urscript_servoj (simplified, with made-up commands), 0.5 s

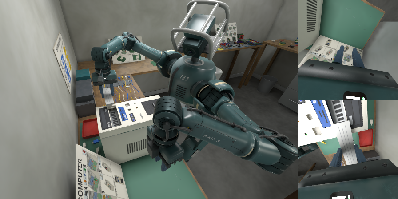R joints 120 14 -104 74 -61 93 -33, 497 -50 319, 0 -1 -100, 100 -2 0, 38. L joints 127 70 -103 99 106 -110 38, 400 390 326, 0 0 -100, -14 99 0, 27. Torso joints 339. Base. Camera 534 601 759, -30 -74 -60, -93 37 2
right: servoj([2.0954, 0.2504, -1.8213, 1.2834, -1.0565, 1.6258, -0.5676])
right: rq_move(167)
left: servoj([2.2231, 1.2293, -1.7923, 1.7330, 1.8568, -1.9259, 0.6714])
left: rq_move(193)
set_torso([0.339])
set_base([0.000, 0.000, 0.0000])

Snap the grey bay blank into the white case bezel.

right: servoj([2.0480, -0.0838, -1.7759, 0.9808, -1.0447, 1.6474, -0.5141])
right: rq_move(189)
left: servoj([2.2234, 1.2289, -1.7920, 1.7332, 1.8577, -1.9259, 0.6721])
set_base([0.000, 0.000, 0.0005])
